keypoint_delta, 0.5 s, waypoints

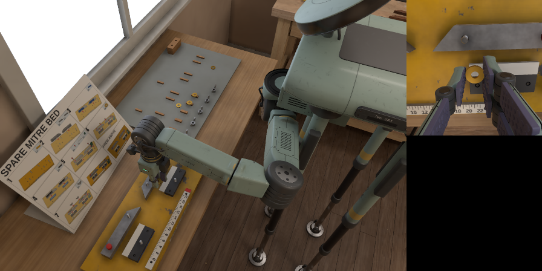R -139 920 537, 0 100 1, 42 -1 91, 19. Base. Camera 1007, 1 79 61, 100 -1 0

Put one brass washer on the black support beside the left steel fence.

R471501357507499517491500482 B500500500
